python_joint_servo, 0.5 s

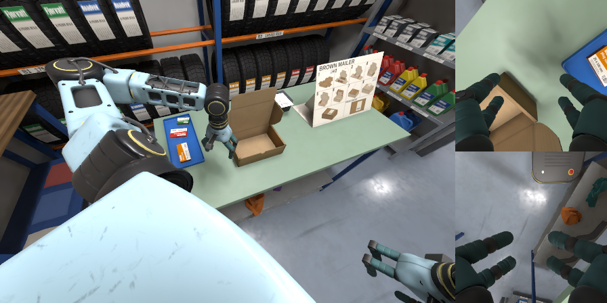R joints 41 67 -47 136 75 -99 -29, 340 -227 1029, 1 1 -100, -1 100 1, 39, tips 19 -28 112, 19 27 112, -19 27 112, -19 -28 112. L joints 27 93 -40 136 83 -79 -20, 324 321 1013, -1 0 -100, -43 90 0, 79, tips 19 46 131, 19 -49 131, -19 -49 131, -19 49 131. Torso joints 800. Base. Head 46 55. Camera 103 53 1490, 40 41 -82, 72 -70 0
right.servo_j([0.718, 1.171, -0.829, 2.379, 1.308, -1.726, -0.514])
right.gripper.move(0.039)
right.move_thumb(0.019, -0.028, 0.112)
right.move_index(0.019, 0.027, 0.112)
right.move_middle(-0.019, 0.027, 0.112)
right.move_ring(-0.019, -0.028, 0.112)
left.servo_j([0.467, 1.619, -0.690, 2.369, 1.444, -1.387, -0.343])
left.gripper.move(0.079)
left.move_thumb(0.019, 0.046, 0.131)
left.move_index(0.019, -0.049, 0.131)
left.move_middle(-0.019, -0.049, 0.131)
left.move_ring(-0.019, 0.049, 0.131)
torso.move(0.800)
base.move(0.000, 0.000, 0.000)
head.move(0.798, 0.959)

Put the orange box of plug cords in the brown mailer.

right.servo_j([0.719, 1.168, -0.830, 2.377, 1.307, -1.728, -0.514])
right.move_middle(-0.019, 0.028, 0.111)
left.servo_j([0.480, 2.120, -1.130, 2.229, 1.657, -0.837, -0.294])
left.gripper.move(0.057)
left.move_thumb(0.019, 0.035, 0.130)
left.move_index(0.019, -0.033, 0.131)
left.move_middle(-0.019, -0.033, 0.131)
left.move_ring(-0.019, 0.033, 0.131)
